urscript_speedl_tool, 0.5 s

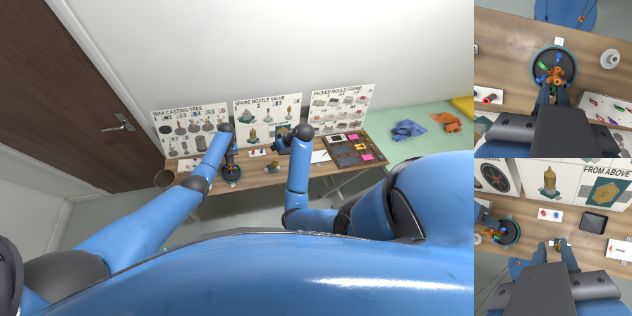R 197 657 454, -21 91 36, 87 0 50, 30. L -40 783 435, 4 98 -21, -98 0 -19, 17. Base. Camera 875, 0 86 51, 100 0 0

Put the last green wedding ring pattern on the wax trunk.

speedl(in_tool([0.000, 0.000, 0.000, 0.00, 0.00, 0.00]), a=5) # right
rq_move(175) # right
speedl(in_tool([-0.010, 0.002, -0.025, 0.00, 0.00, 0.00]), a=5) # left
rq_move(182) # left
set_base([0.000, 0.000, 0.000])
